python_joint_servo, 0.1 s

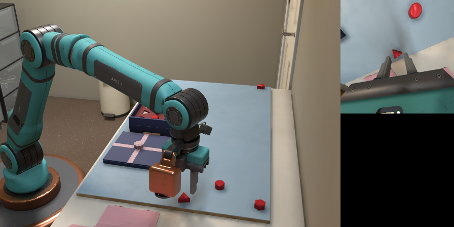R joints 19 26 74 0 80 78, 867 -271 60, 0 0 -100, 99 -11 0, 35. Base. Camera 1129 -1039 695, -32 83 -46, 93 36 -1
arm.servo_j([0.325, 0.449, 1.287, 0.001, 1.403, 1.356])
arm.gripper.move(0.035)
base.move(0.000, 0.000, 0.000)

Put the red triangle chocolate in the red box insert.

arm.servo_j([0.328, 0.453, 1.288, 0.003, 1.394, 1.360])
